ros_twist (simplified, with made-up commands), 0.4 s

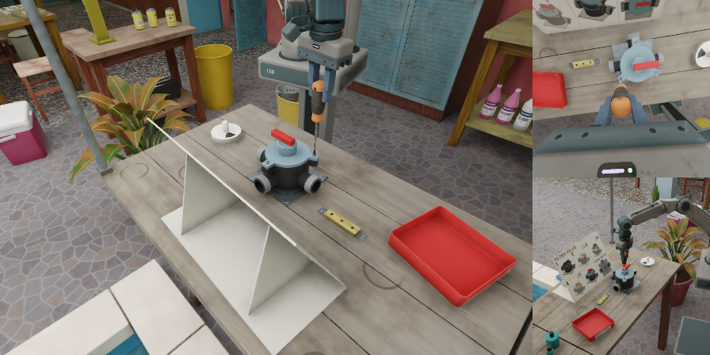R 589 340 264, 0 -1 -100, -30 -95 1, 30. Camera 1201 613 581, -63 -44 -65, -55 83 -3

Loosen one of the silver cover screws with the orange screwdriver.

twist: {linear: {x: 0.000, y: -0.001, z: 0.000}, angular: {x: 0.01, y: 0.00, z: 2.24}}
gripper: {position: 0.020}
